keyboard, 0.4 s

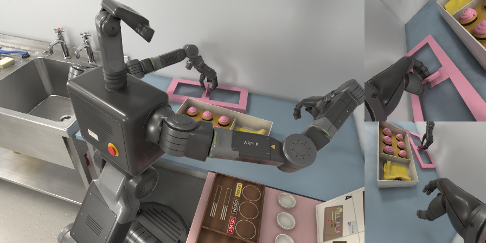R 485 685 783, 0 100 0, -44 0 90, 54, tips 14 12 124, 24 82 126, 6 81 125, -10 40 66, -21 39 60. L 142 808 1178, 0 100 0, -97 0 25, 17, tips 15 -31 123, 24 -63 125, 6 -63 124, -10 -40 65, -21 -39 58. Base. Camera 857, 1 66 75, 100 -1 0

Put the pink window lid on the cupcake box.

R> x1 L> a1 f1 w1 z3 thumb 1 -1 0 index 0 -1 0 middle 0 0 -1 ring 0 0 1
